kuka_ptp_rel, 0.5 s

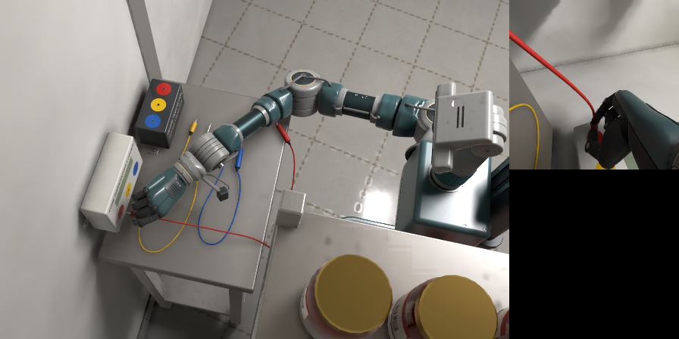R joints 78 12 -69 75 -117 19 150, 704 208 99, 75 41 -52, -6 82 57, 2, tips 17 34 107, 18 57 109, 7 45 62, -10 43 56, -22 42 51. Torso joints 519. Base. Camera 392 529 1211, 6 -41 -91, -98 -22 3

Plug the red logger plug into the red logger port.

PTP_REL {A1 1.89, A2 -1.01, A3 -2.42, A4 -4.03, A5 5.62, A6 -2.44, A7 -4.07}
GRIP(0.0)
